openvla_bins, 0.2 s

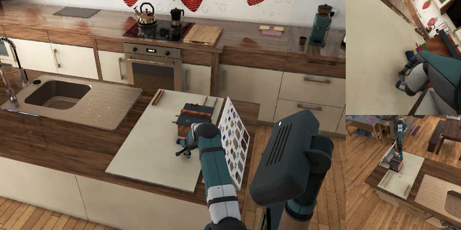R 77 217 1731, 14 75 65, -30 -59 75, 3, tips 18 33 106, 18 58 108, 6 43 66. Base. Camera 1227, -2 -81 -59

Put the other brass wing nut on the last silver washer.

128 103 114 128 128 128 0 128 128 128 128 127 127 128 128 127 128 128 128
